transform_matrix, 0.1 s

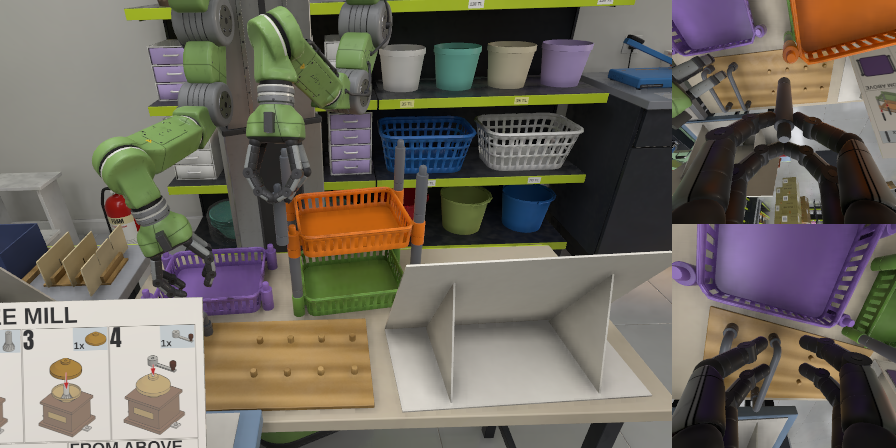R 329 -290 111, 10 25 -96, 0 97 25, 34, tips 18 -25 146, 18 25 146, -18 25 147, -18 -25 147. L 414 -130 297, 31 -18 -94, 50 87 0, 15, tips 19 15 145, 18 -16 145, -18 -5 142, -18 5 142. Base. Camera 1055 -283 613, -80 33 -50, 39 92 -3
right matrix: -0.995 0.004 0.098 0.329 0.028 0.968 0.248 -0.290 -0.094 0.250 -0.964 0.111; gripper: 0.034; thumb: 0.018 -0.025 0.146; index: 0.018 0.025 0.146; middle: -0.018 0.025 0.147; ring: -0.018 -0.025 0.147
left matrix: -0.812 0.496 0.307 0.414 0.464 0.868 -0.177 -0.130 -0.354 -0.002 -0.935 0.297; gripper: 0.015; thumb: 0.019 0.015 0.145; index: 0.018 -0.016 0.145; middle: -0.018 -0.005 0.142; ring: -0.018 0.005 0.142
base: 0.000 0.000 0.000

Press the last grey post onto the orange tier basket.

right matrix: -0.995 0.004 0.098 0.329 0.028 0.969 0.247 -0.290 -0.094 0.249 -0.964 0.112; gripper: 0.035; thumb: 0.018 -0.025 0.147; index: 0.018 0.026 0.146; middle: -0.018 0.026 0.147
left matrix: -0.823 0.481 0.303 0.400 0.453 0.877 -0.161 -0.114 -0.343 0.005 -0.939 0.317; gripper: 0.000; thumb: 0.019 -0.013 0.130; index: 0.018 0.024 0.121; middle: -0.018 0.023 0.122; ring: -0.018 -0.023 0.122
